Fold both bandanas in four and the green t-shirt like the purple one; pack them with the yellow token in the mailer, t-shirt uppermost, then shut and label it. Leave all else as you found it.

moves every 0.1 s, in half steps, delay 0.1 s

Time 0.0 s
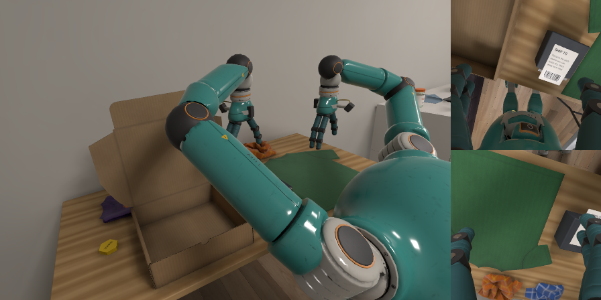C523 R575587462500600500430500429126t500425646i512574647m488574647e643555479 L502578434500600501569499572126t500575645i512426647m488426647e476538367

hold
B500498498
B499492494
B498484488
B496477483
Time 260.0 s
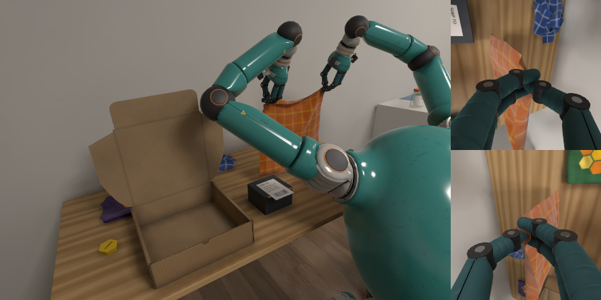C523 R592554513478589541541546422000t500496645i512498646m488504647e672533498 L528554479478588542459453578000t500504642i512508641m488499645e488540419

hold
hold
hold
hold
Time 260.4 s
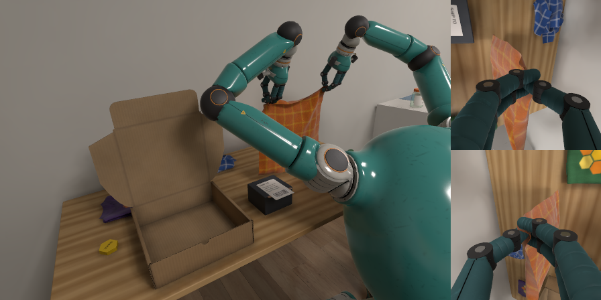C523 R592554513478589541541546422000t500496645i512498646m488504647e672533498 L528554479478588542459453578000t500504642i512508641m488499645e488540419

hold
hold
hold
hold
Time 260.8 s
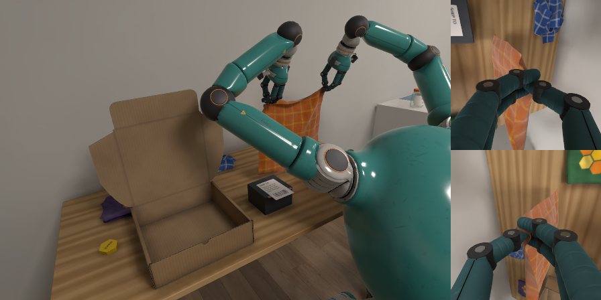C523 R592554513478589541541546422000t500496645i512498646m488504647e672533498 L528554479478588542459453578000t500504642i512508641m488499645e488540419

hold
hold
hold
hold
hold
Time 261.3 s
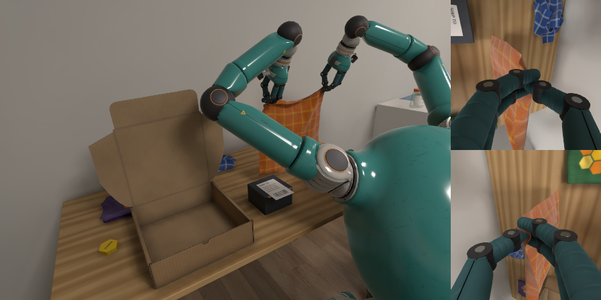C523 R592554513478589541541546422000t500496645i512498646m488504647e672533498 L528554479478588542459453578000t500504642i512508641m488499645e488540419

hold
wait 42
L499500503
R499500503 L500500504
R499500507 L501500506498500501500
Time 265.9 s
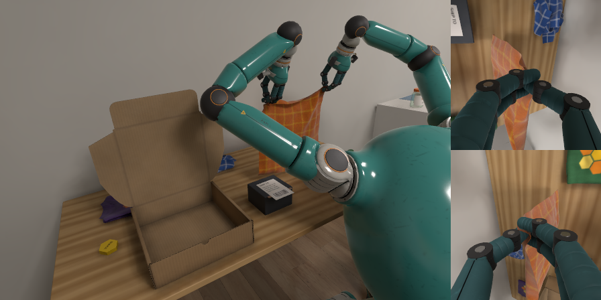C523 R592554513478589541541546422000t500496645i512498646m488504647e672533498 L528554479478588542459453578000t500504642i512508641m488499645e488540419

R500500509 L500498509
R500498512 L501498513499500503500
R500498516 L502498515
R501498518 L501498518499498503500
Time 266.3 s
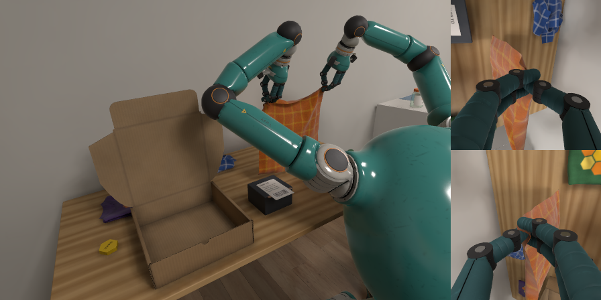C523 R592554515478589541541546422000t500496645i512498646m488504647e672533498 L528554481477588541459453578000t500504642i512508641m488499645e488539421

R500498521 L501498522
R500498525 L500498525499500503500
R499500528 L499498528499500503500
R499498530 L501498531497498504500
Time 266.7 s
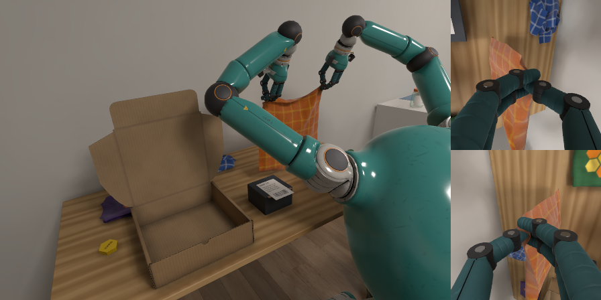C523 R592553519478589541541546422000t500496645i512498646m488504647e672534499 L528553486476588540459453578000t500504642i512508641m488499645e490538424

R498498533503498501500 L501498534497498504500e516490521
R499498535 L501498538498500505500e519488522
R500498537 L501498538498500505500
R499498539 L500500541498498505500
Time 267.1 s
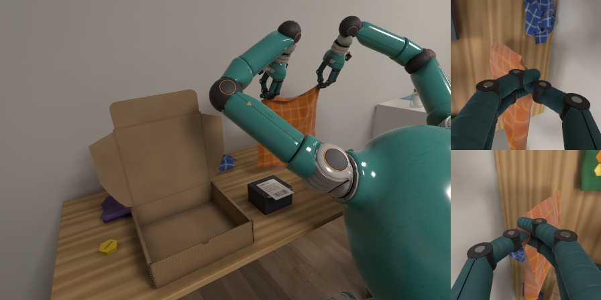C523 R592553526478588541542547422000t500497645i512498646m488504647e671536500 L528553493473588538460453579000t500504642i512508641m488499645e494536429

R498500542 L501500543498498505500
R498500542e492502502 L501500543498498505500t500482489
R498498542e491500500 L501498543497498506500
R498498542 L499500544
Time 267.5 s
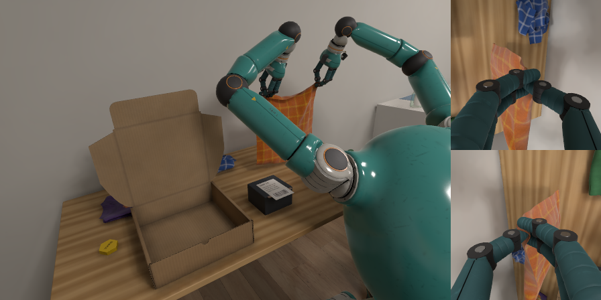C523 R592553535478588541542547422000t500497645i512498646m488504647e669537501 L528553502469588536461453579000t500504642i512508641m488499645e498535436

R498500545 L499500544498500505500
R498502545 L498502547497498506500
R497502548 L499502548
R498502549 L498504549497500504500
